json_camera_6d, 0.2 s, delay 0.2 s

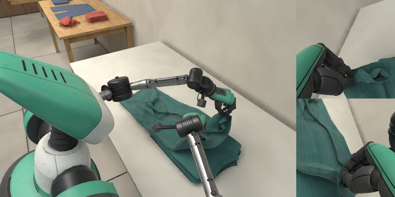R 161 135 843, 24 68 70, 13 -73 67, 0, tips 13 50 120, 17 59 126, 2 56 126, -13 50 121, -28 52 109. L 315 63 935, 23 68 70, -97 6 25, 0, tips 15 -39 125, 22 -52 126, 3 -53 126, -12 -47 122, -27 -49 109. Base. Camera 793, -4 -80 -60
{"right": {"position": [0.161, 0.135, 0.843], "rotation": [-0.963, 0.064, 0.263, 0.134, -0.733, 0.667], "gripper": 0.000, "thumb": [0.013, 0.050, 0.120], "index": [0.017, 0.059, 0.126], "middle": [0.002, 0.056, 0.126], "ring": [-0.013, 0.050, 0.121], "little": [-0.028, 0.052, 0.109]}, "left": {"position": [0.315, 0.063, 0.935], "rotation": [-0.126, 0.731, -0.671, -0.966, 0.063, 0.250], "gripper": 0.000, "thumb": [0.015, -0.039, 0.125], "index": [0.022, -0.052, 0.126], "middle": [0.003, -0.053, 0.126], "ring": [-0.012, -0.047, 0.122], "little": [-0.027, -0.049, 0.109]}, "base": [0.000, 0.000, 0.000]}

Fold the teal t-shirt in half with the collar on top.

{"right": {"position": [0.182, 0.193, 0.855], "rotation": [-0.968, 0.048, 0.246, 0.140, -0.711, 0.689], "gripper": 0.000, "thumb": [0.019, 0.071, 0.109], "index": [0.019, 0.038, 0.117], "middle": [0.004, 0.045, 0.121], "ring": [-0.013, 0.050, 0.121], "little": [-0.028, 0.052, 0.109]}, "left": {"position": [0.336, 0.121, 0.946], "rotation": [-0.130, 0.714, -0.688, -0.971, 0.047, 0.233], "gripper": 0.000, "thumb": [0.020, -0.076, 0.105], "index": [0.019, -0.031, 0.115], "middle": [0.005, -0.041, 0.120], "ring": [-0.012, -0.047, 0.122], "little": [-0.027, -0.049, 0.109]}, "base": [0.000, 0.000, 0.000]}
